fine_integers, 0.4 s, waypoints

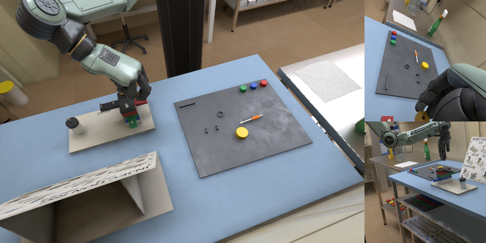R 609 16 176, 0 1 -100, 1 100 1, 16, tips 19 38 148, 32 72 151, 8 73 149, -14 51 68. Base. Camera 936 246 600, -51 -14 -85, -20 98 -4
60854,1622,17595,-216,-31405,-175,1599,1904,3756,14849,3158,7239,15052,820,7292,14931,-1355,5144,6758,0,0,0

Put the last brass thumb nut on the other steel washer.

61901,-2142,16196,594,-31384,-46,140,2104,4756,14649,3019,6583,14863,810,6892,14760,-1353,5147,6750,-2,1,1
